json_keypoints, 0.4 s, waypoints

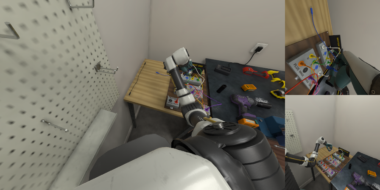R 437 -540 194, -43 -47 -77, 85 -50 -17, 0, tips 19 35 106, 19 56 108, 7 45 63, -10 43 56, -22 42 51. Base. Head -22 53. Camera 62 -33 666, 55 -22 -81, -37 -93 0
{"arm": {"points": [489.2, -483.5, 286.0, 428.9, -534.7, 195.3, 445.9, -544.8, 191.9], "thumb": [18.6, 35.4, 105.6], "index": [18.6, 56.1, 107.8], "middle": [6.7, 44.7, 62.8], "ring": [-10.4, 42.7, 55.9], "little": [-21.9, 41.8, 51.0]}, "base": [0.0, 0.0, 0.000], "head": [-0.382, 0.931]}

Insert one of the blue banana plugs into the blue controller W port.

{"arm": {"points": [476.3, -541.7, 242.4, 404.2, -597.8, 164.0, 418.6, -611.6, 163.2], "thumb": [19.6, 46.4, 100.6], "index": [20.6, 46.1, 100.8], "middle": [6.7, 44.5, 62.5], "ring": [-10.7, 43.1, 55.7], "little": [-21.5, 41.8, 51.1]}, "base": [-0.1, 0.0, -0.001]}
